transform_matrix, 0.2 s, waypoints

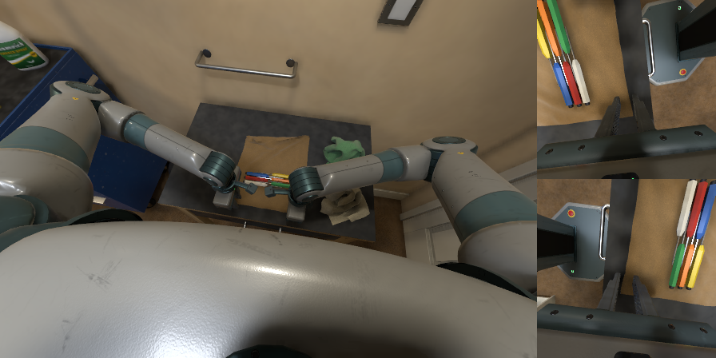R 311 -41 773, 0 3 -100, 100 -4 0, 28. L 319 161 773, 1 -3 -100, -100 4 -1, 27. Base. Camera 114 10 1471, 41 6 -91, 15 -99 0
right matrix: 0.037 0.999 0.002 0.311 0.999 -0.037 0.034 -0.041 0.034 0.001 -0.999 0.773; gripper: 0.028
left matrix: -0.042 -0.999 0.005 0.319 -0.999 0.041 -0.030 0.161 0.030 -0.006 -1.000 0.773; gripper: 0.027
base: 0.000 0.000 0.000

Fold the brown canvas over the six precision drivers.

right matrix: 0.037 0.999 0.003 0.313 0.999 -0.037 0.034 -0.042 0.034 0.001 -0.999 0.774; gripper: 0.022
left matrix: -0.041 -0.999 -0.005 0.321 -0.999 0.041 -0.032 0.162 0.032 0.003 -0.999 0.770; gripper: 0.021
